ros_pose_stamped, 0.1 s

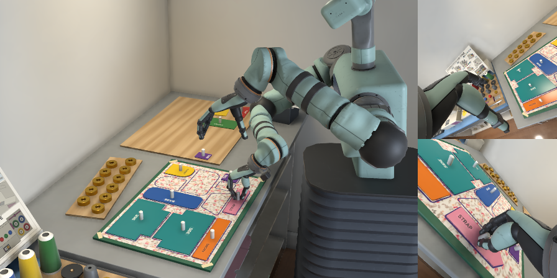R 392 95 27, 0 0 -100, 98 -21 0, 7, tips 12 28 105, 20 48 106, 5 48 105. L 417 375 372, 0 0 -100, -100 0 0, 81, tips 13 10 103, 18 -89 104, 3 -90 105. Base. Camera 327 1431 885, 10 -89 -44, -99 -12 0
right_pose: {position: {x: 0.3918, y: 0.0954, z: 0.0265}, orientation: {x: -0.779, y: -0.627, z: -0.001, w: 0.000}}
right_gripper: {position: 0.0069}
right_thumb: {thumb_x: 0.0124, thumb_y: 0.0281, thumb_z: 0.1048}
right_index: {index_x: 0.0205, index_y: 0.0476, index_z: 0.1055}
right_middle: {middle_x: 0.0054, middle_y: 0.0477, middle_z: 0.1050}
left_pose: {position: {x: 0.4173, y: 0.3745, z: 0.3725}, orientation: {x: 0.708, y: -0.707, z: -0.002, w: 0.000}}
left_gripper: {position: 0.0806}
left_thumb: {thumb_x: 0.0127, thumb_y: 0.0104, thumb_z: 0.1033}
left_index: {index_x: 0.0178, index_y: -0.0891, index_z: 0.1043}
left_middle: {middle_x: 0.0034, middle_y: -0.0895, middle_z: 0.1052}
base: {forward: 0.0000, left: 0.0000, turn_left: 0.000}

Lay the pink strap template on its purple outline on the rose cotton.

right_pose: {position: {x: 0.3920, y: 0.0953, z: 0.0259}, orientation: {x: -0.779, y: -0.627, z: -0.001, w: 0.000}}
right_gripper: {position: 0.0109}
right_thumb: {thumb_x: 0.0124, thumb_y: 0.0262, thumb_z: 0.1048}
right_index: {index_x: 0.0205, index_y: 0.0500, index_z: 0.1055}
right_middle: {middle_x: 0.0054, middle_y: 0.0507, middle_z: 0.1050}
left_pose: {position: {x: 0.4175, y: 0.3745, z: 0.3725}, orientation: {x: 0.708, y: -0.706, z: -0.002, w: 0.000}}
